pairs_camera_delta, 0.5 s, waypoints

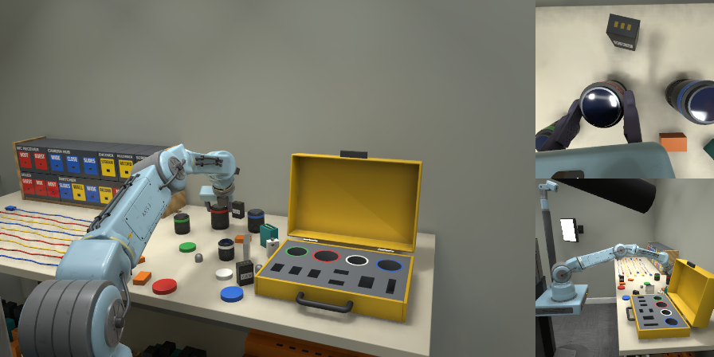R -128 96 1418, 8 70 71, 99 1 -13, 58. Base. Camera 544, -2 -96 -27

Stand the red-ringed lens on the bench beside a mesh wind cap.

position x=-9 y=-15 z=-33 grip=-9 | base forward=+0 left=+0 turn_left=+0.0
